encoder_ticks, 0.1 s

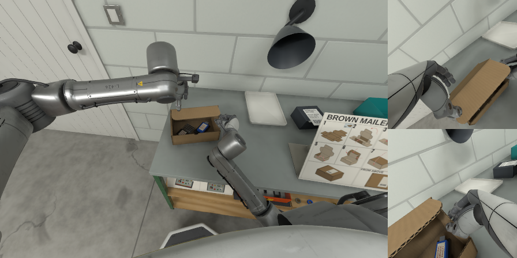R joints -2 13 -24 118 -35 -65 118, 589 -246 893, 77 32 -55, 39 -92 1, 1, tips 17 41 134, 26 60 136, 7 57 135, -11 46 60. L joints 78 30 -71 113 51 -83 77, 599 -77 1032, -7 1 -100, -93 36 7, 60, tips 12 -13 134, 26 -88 135, 7 -88 135, -11 -43 71. Torso joints 749. Base. Head -13 51. Camera 129 -18 1442, 61 -14 -78, -23 -97 0
2029,2200,1777,3389,1650,1303,3391,1,17,41,134,26,60,136,7,57,135,-11,46,60,2932,2395,1237,3330,2627,1104,2924,60,12,-13,134,26,-88,135,7,-88,135,-11,-43,71,749,0,0,2048,1899,2628

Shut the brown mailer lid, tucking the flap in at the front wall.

2028,2203,1777,3389,1657,1307,3389,0,15,55,129,22,44,130,7,56,135,-11,45,61,2980,2288,1237,3196,2713,1067,2956,60,12,-13,134,26,-89,135,7,-89,135,-11,-44,71,750,0,0,2048,1900,2628
